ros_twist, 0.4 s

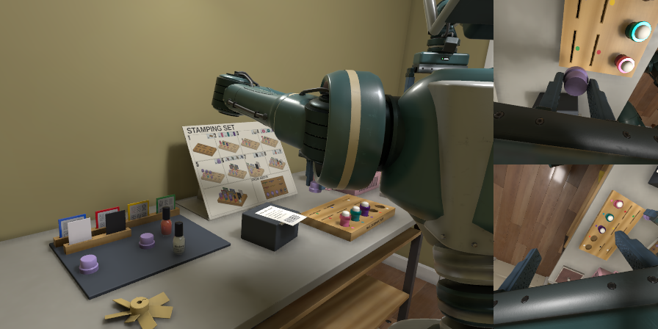R 411 -69 379, 0 0 -100, 0 100 0, 110. L 484 187 130, 0 0 -100, -69 -73 0, 35. Base. Camera -482 317 414, 97 8 -24, 9 -99 5

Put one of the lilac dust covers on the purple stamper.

right_twist: {linear: {x: 0.000, y: 0.000, z: 0.000}, angular: {x: 0.00, y: 0.00, z: 0.00}}
right_gripper: {position: 0.110}
left_twist: {linear: {x: 0.073, y: -0.274, z: -0.021}, angular: {x: 0.01, y: 0.02, z: 0.13}}
left_gripper: {position: 0.032}
cmd_vel: {linear: {x: 0.000, y: 0.000}, angular: {z: 0.000}}
